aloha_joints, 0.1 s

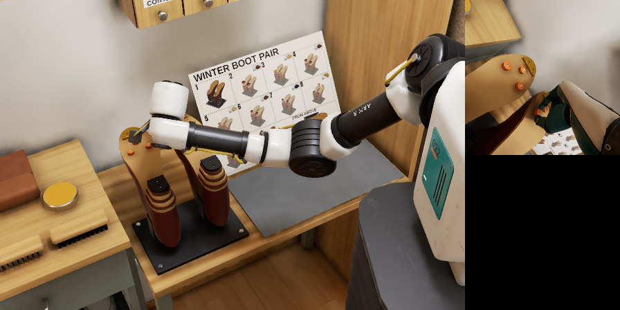R joints 30 21 72 -24 -91 36, 481 -512 992, -33 -23 -91, 56 -83 0, 4, tips 15 33 124, 16 60 126, 7 44 67, -10 41 60, -21 40 55. Torso joints 459. Base. Camera 368 581 1912, -1 -73 -68, -100 6 -4
[0.521, 0.361, 1.262, -0.415, -1.592, 0.622, 0.04, 0.015, 0.033, 0.124, 0.016, 0.060, 0.126, 0.007, 0.044, 0.067, -0.010, 0.041, 0.060, -0.021, 0.040, 0.055, 0.459, 0.000, 0.000, 0.000]

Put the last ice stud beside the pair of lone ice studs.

[0.517, 0.360, 1.256, -0.416, -1.584, 0.627, 0.00, 0.016, 0.038, 0.123, 0.016, 0.055, 0.124, 0.007, 0.044, 0.068, -0.010, 0.041, 0.060, -0.021, 0.040, 0.054, 0.459, 0.000, 0.000, 0.000]
